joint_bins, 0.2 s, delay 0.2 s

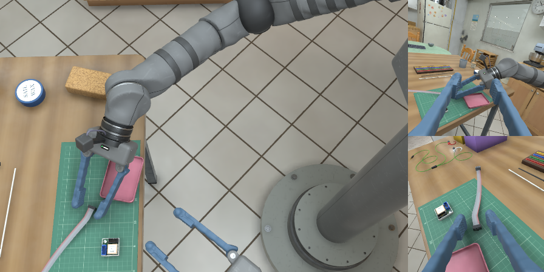R joints 56 18 -54 64 -117 51 -45, 752 3 890, 47 67 -57, 82 -57 0, 37. L joints 38 58 -54 115 -104 3 -10, 592 118 1045, 65 -76 -3, -75 -65 8, 56. Camera 563 275 1808, -7 -39 -92, -99 17 1

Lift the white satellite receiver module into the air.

134 121 127 114 149 141 91 115 128 128 128 128 128 128 128 115
